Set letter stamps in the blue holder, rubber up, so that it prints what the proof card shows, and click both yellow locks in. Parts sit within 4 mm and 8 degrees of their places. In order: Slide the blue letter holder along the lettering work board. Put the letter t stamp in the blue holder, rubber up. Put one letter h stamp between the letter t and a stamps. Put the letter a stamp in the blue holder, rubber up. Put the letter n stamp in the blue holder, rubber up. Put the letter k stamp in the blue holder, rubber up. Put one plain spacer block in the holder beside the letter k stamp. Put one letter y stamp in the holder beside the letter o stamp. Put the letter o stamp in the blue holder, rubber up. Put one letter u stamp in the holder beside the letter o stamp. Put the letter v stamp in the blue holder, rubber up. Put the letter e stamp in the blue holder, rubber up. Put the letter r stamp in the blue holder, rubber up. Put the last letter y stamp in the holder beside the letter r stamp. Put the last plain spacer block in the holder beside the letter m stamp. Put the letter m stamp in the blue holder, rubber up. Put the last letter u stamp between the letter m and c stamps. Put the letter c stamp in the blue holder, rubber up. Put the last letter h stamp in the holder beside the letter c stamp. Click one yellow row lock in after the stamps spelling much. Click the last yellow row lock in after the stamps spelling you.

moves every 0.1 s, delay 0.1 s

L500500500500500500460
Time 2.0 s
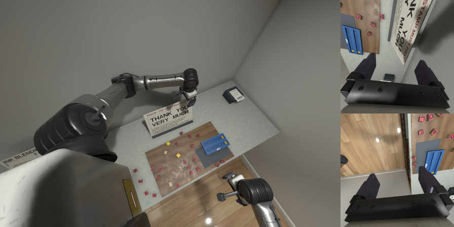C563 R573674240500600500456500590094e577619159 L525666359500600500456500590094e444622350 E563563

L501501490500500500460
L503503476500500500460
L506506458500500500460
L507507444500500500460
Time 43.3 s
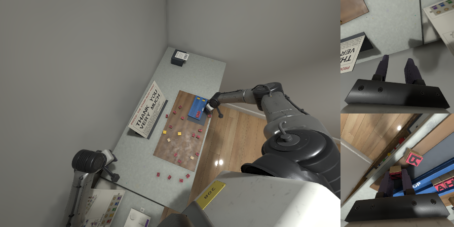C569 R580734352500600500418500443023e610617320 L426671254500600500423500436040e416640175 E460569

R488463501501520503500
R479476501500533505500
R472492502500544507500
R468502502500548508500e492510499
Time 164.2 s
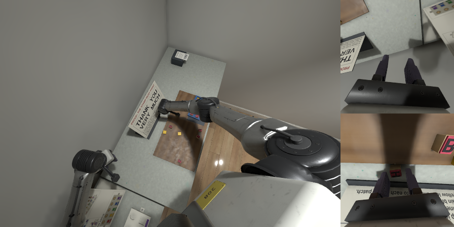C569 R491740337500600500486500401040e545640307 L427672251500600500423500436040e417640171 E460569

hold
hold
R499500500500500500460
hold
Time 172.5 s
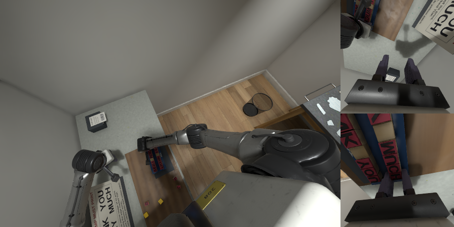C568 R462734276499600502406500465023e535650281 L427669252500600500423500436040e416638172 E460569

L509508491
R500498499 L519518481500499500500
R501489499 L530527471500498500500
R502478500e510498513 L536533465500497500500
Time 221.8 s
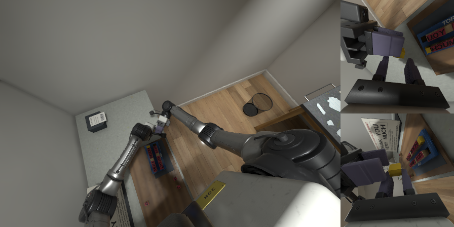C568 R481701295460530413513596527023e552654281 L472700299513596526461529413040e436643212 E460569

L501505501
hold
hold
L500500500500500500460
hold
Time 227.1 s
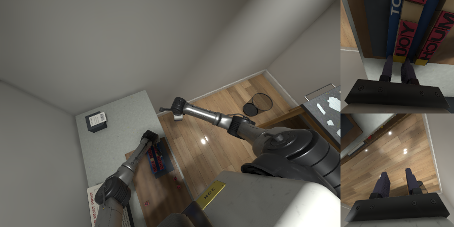C568 R513705324500600500492500600040e587648290 L471734285499600501406500465023e447643221 E460569

hold
hold
L500503500
L500506500
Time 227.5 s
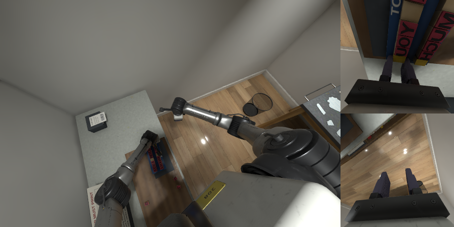C568 R513705324500600500492500600040e587648290 L471734285499600501406500465023e447643221 E460569

L500508500
L500510500
L500513499
L500514499
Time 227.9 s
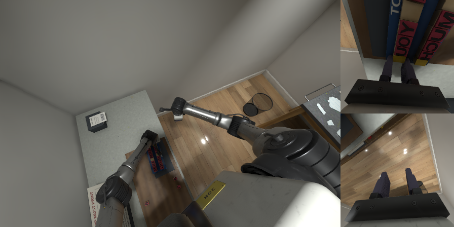C568 R512706324500600500492500600040e587648290 L471734286500600499406500465023e448643222 E460569

L500515499
L500514499
L501510499
L501507499
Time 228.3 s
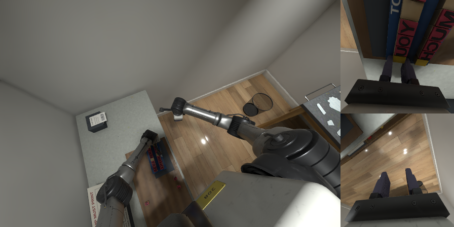C568 R513706324500600500492500600040e587649290 L471734286500600499406500465023e448643222 E460569

L501504499
L501502499
hold
hold
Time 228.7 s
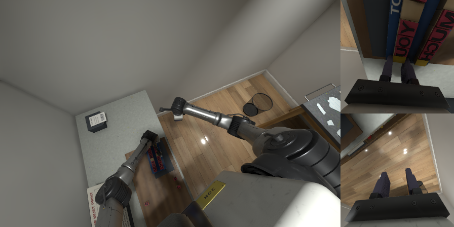C568 R508705325500600500491500600040e582648292 L467734286499600501406500465023e443643222 E460569

L501501499500500500509
L501500499
L501498499
L500496500
hold
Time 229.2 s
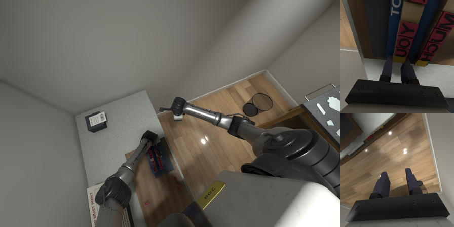C568 R513705324500600500492500600040e587648290 L472733285499600501406500465023e447643221 E460569

hold
L500500500
hold
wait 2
R494500497496488505500 L500486500500500500490e487496499
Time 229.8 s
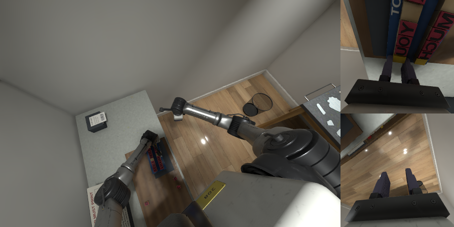C568 R513705324500600500492500600040e587648290 L471733285499600501406500465024e446643221 E460569

R488499493493476512500 L500473500500502500500e477493497
R481498491491464520500 L500465502501515499500e473489498
R478497488491457526500 L503467503502530498500e475486501
R476495487493454530500 L505474504503542497500e479484506
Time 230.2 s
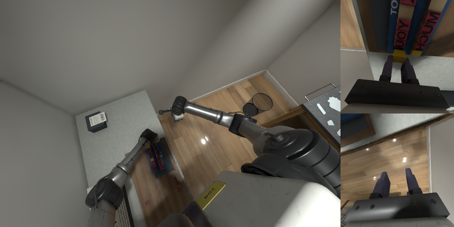C568 R502704322482597486453504588040e584645296 L467721287500600503402501479023e431638221 E460569

R475494487496455534500 L505483505504549498500e483484509
R476495488500458536500 L505488505505550498500e486485510
R477495488503462537500 L505489505506549499500e488485511
R478494489506467538500 L505490505506548500500e489484510
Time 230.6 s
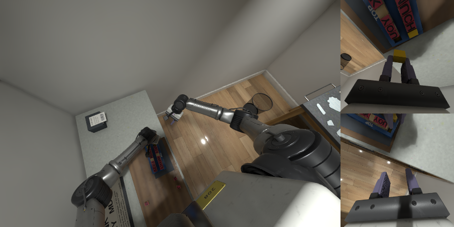C568 R497703315454581462415472544040e588645297 L474714288506600507412503547023e429632224 E460569

R479493489508470540500 L505490505507547500500e490484511
R480494488510472541500 L505489504507547500500
R479493489512475543500 L504489504508547501500
R480493490513480542500 L505489505509548502500
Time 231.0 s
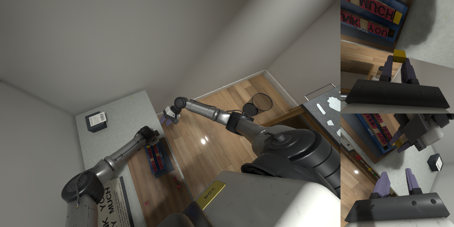C568 R487699310433549444441419499040e581649293 L476709290513599511470493595023e425625229 E460569

R484494492512485536500 L506489505511550502500
R489496494509490526500 L506488505512551503500e492479513
R494498497505496514500 L504488505513551504500e493477514
L505488506512548504500
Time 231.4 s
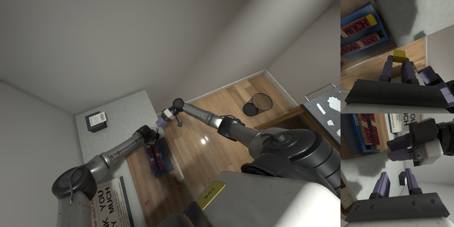C568 R482698308427529439478404481040e574651289 L479704292519597517542477588023e422617234 E460569

L504491504510538503500
L503494502507526502500
L501497501503513501500
hold
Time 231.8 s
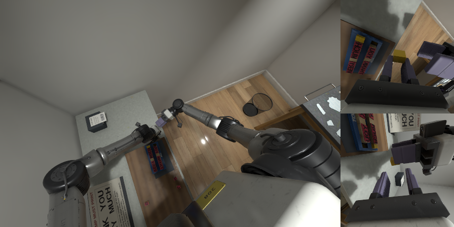C568 R482698307426529439479404481040e574652289 L480702293523596519573471562023e421612237 E460569

hold
hold
R491503495501500500500
R482507489
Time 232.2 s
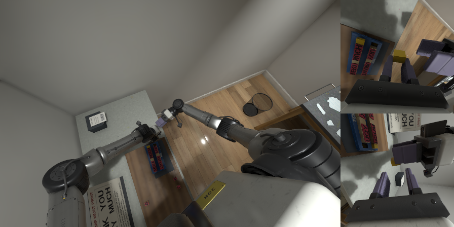C568 R482698307426529439478404481040e573652288 L480702293523596518574471561023e421612237 E460569

R478508485
R482507486500500501500
R490504492 L501500500
R496501497
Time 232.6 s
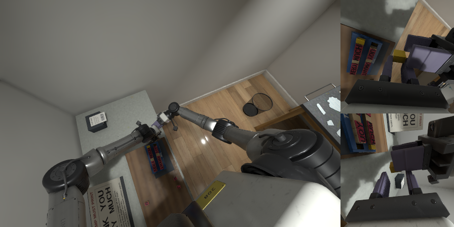C568 R473701302426529439479404480040e567653286 L480702293523596518574471561023e421612237 E460569

hold
R500500500
R500500500500500500460
hold
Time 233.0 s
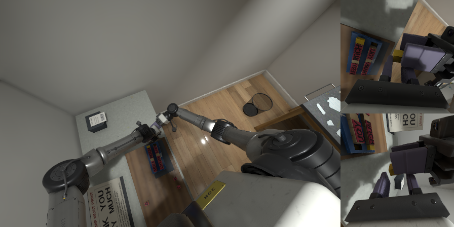C568 R473701302426529439479404480038e567653286 L480702293523596518574471561023e421612237 E460569

R500500500
hold
hold
hold
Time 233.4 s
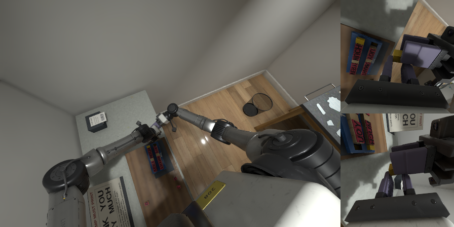C568 R473701302426529439479404480023e567653286 L480702293523596518574471561023e421612237 E460569

hold
hold
L500500500500500500517
hold
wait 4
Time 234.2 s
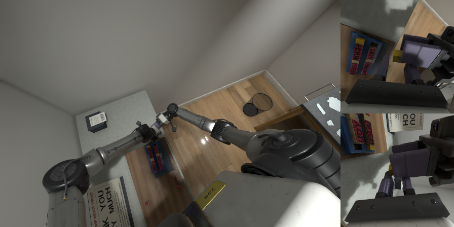C568 R473701302426529439479404480023e567653286 L480702293523596518574471561040e421612237 E460569

L498493499
L495481496
L483476495499500502500
L466482495497500505500
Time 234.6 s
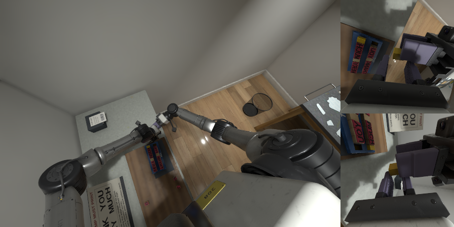C568 R473701302426529439479404480023e567653286 L478697292522596518574471561040e417608236 E460569

R499504497503501494500 L451494498494500507500
R498512491508503483500 L443507500493500508500
R497520485513505472500 L443514501492500509500
R497524481517507465500 L448515500493500508500
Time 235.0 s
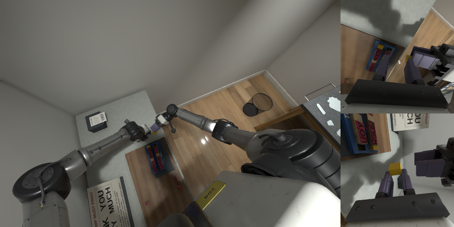C568 R472706298433551446457414472023e570653286 L455697292511599509576486563040e412603234 E460569

R497525481520509463500 L452513501494500508500e499498500
R497526482521511464500 L460511500495500507500e501499502
R498527482522513465500 L469508501496500505500
R499527485521512470500 L480505500497500503500
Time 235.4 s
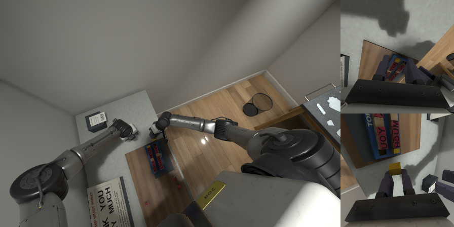C568 R471715291460587471422451462023e565653286 L439701292502600502577497564040e412603234 E460569

R499528490517510477500 L491502500
R501522495511506485500
hold
hold
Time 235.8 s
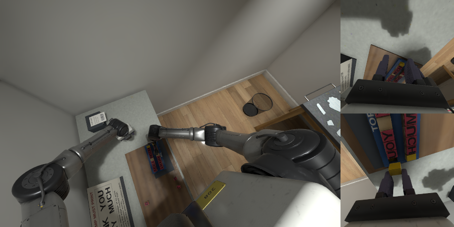C568 R471725287485599494408484465023e555654281 L435702292500600500577500564040e412603234 E460569

hold
R500501499500500500500
R500506499501501500500
R500510498502501501500
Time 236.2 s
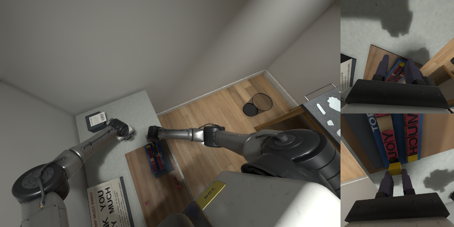C568 R471726287485599495407484466023e555654281 L435702292500600500577500564040e412603234 E460569

R501511497501500501500
R502510496
R501508498
R500506499
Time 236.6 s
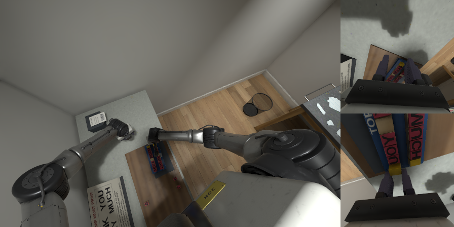C568 R471730286484599496408484465023e554655279 L435702292500600500577500564040e412603234 E460569

R501504501
R501502501
R501503500501500496500
R500504500503500492500
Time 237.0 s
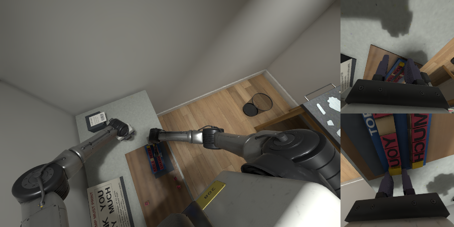C568 R472732286486599496407486465023e553655279 L435702292500600500577500564040e412603234 E460569

R499505500504500490500
R499504501504500490500
hold
R499502500501500498500
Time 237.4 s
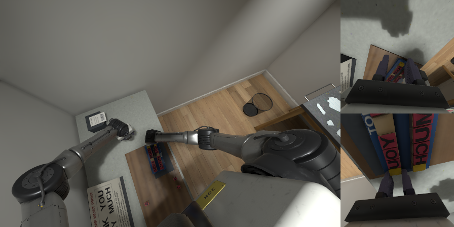C568 R471733286499600501406499465023e546654278 L435702292500600500577500564040e412603234 E460569

R500501500
hold
R500502500
R500505500
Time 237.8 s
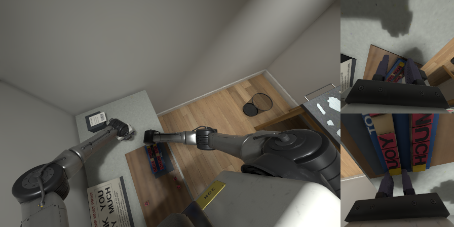C568 R471733286499600501406500465023e546654278 L435702292500600500577500564040e412603234 E460569

R500507500
R500510500
R500512500
R500514500
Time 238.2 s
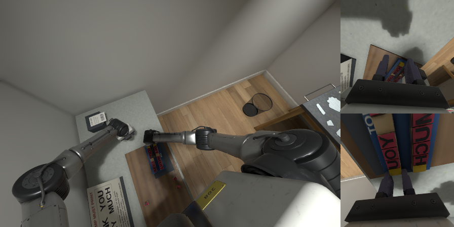C568 R471734286500600499406500465023e545653278 L436702292500600500577500564040e412603234 E460569

R500515499 L499500499
R500516499
R500514499
R500511499
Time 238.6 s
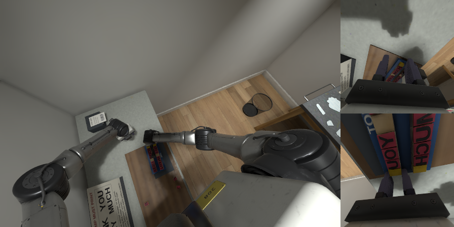C568 R471734286500600499407500464023e544654277 L435702292500600500577500564040e412603234 E460569

R500507499
R500504499
R500502499
hold
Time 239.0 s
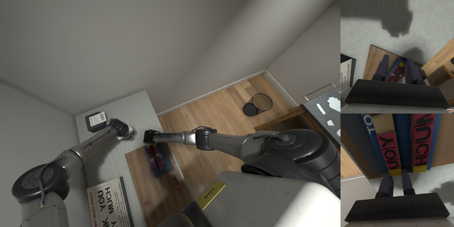C568 R471734286500600500406500465023e545654277 L435702292500600500577500564040e412603234 E460569

hold
R500501499501500501509
R500500499
R500498499
R500496499
R500496499
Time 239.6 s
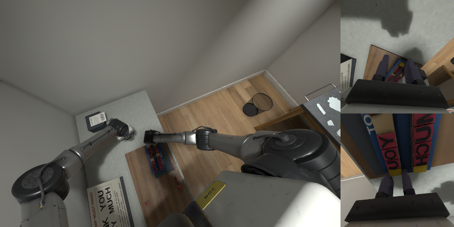C568 R471733286499600502406500465023e546654277 L435702292500600500577500564040e412603234 E460569

hold
hold
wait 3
R499502499
R499504499
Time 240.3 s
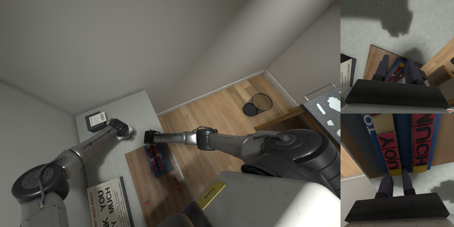C568 R471733286499600502406500465023e546654277 L435702292500600500577500564040e412603234 E460569

R500503499
hold
hold
R500501499500501500517 L491500492
R500499499 L481500484
